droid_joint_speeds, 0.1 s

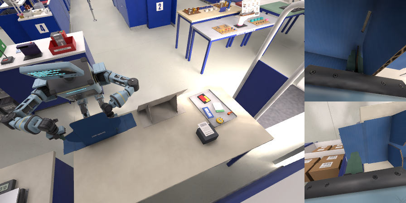R joints 129 36 -86 98 -84 95 -123, 534 -160 87, 0 3 -100, -10 99 3, 0. L joints 121 50 -90 115 -115 80 -109, 556 226 18, 39 2 -92, -7 100 0, 3. Torso joints 297. Base. Camera 1247 353 1065, -62 20 -76, 36 93 -5

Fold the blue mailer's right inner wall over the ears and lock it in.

[-0.30, 0.50, -0.02, 0.13, -0.16, -0.21, -0.38, 1.00, 0.02, 0.00, -0.11, -0.01, -0.02, -0.08, 0.04, 0.95, 0.024, 0.000, 0.000, 0.00]
